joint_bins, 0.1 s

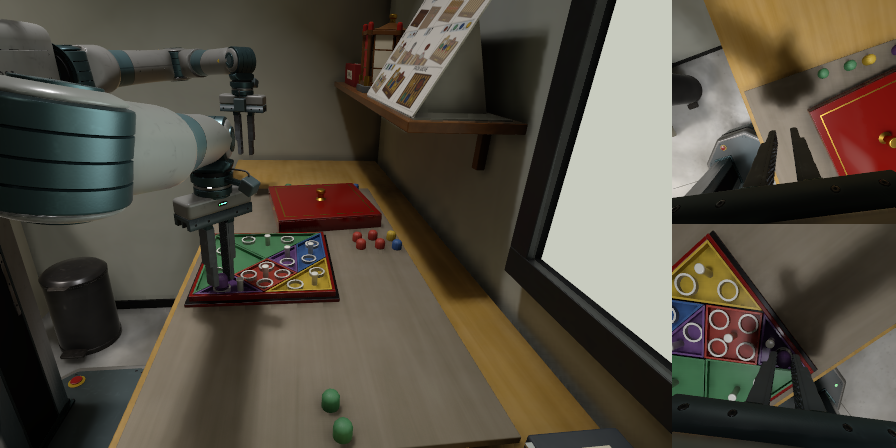R joints 88 40 -101 127 -98 82 -47, 469 -160 859, -1 -1 -100, -71 -71 1, 24. L joints 95 73 -89 123 -86 94 -50, 468 404 970, 0 0 -100, 98 -17 0, 22. Torso joints 675. Base. Camera 598 -801 1247, 12 91 -40, 99 -12 4

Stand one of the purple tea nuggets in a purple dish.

128 128 128 128 128 128 128 42 128 128 128 128 128 128 128 44 128 128 128 128
